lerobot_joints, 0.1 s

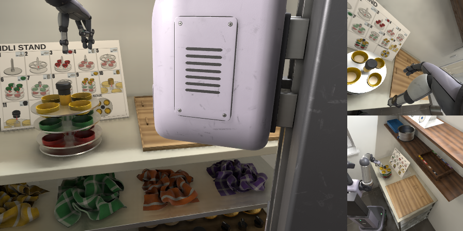R joints 167 4 13 113 135 73 -54, 416 -202 295, 0 0 -100, -5 -100 0, 71, tips 12 -2 105, 20 81 105, 6 81 106, -9 34 55. Torso joints 796. Base. Camera -21 400 384, 28 -89 -35, -95 -30 0
{"j1.pos": 166.9, "j2.pos": 4.3, "j3.pos": 13.0, "j4.pos": 113.1, "j5.pos": 135.0, "j6.pos": 73.1, "j7.pos": -54.2, "grip.pos": 88, "thumb_x.pos": 12.2, "thumb_y.pos": -2.4, "thumb_z.pos": 104.6, "index_x.pos": 19.7, "index_y.pos": 80.8, "index_z.pos": 105.1, "middle_x.pos": 5.8, "middle_y.pos": 81.1, "middle_z.pos": 105.6, "ring_x.pos": -8.7, "ring_y.pos": 34.2, "ring_z.pos": 55.2, "t1.pos": 796.1, "forward.pos": 0.0, "left.pos": 0.0, "turn_left.pos": 0.0}

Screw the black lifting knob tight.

{"done": true}
